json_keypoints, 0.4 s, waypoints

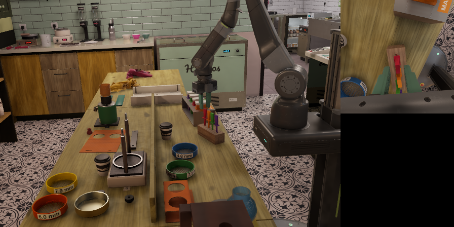R 373 -233 148, 0 0 -100, -92 -40 0, 26. Base. Camera 589 1260 657, -3 -94 -34, -100 5 -4
{"arm": {"points": [373.0, -233.1, 267.8, 394.1, -224.0, 147.8, 351.9, -242.5, 147.8]}, "base": [0.0, 0.0, 0.000]}

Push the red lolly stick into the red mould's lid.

{"arm": {"points": [373.4, -233.8, 240.0, 394.1, -224.1, 120.0, 352.4, -243.7, 120.1]}, "base": [0.4, 0.2, 0.000]}
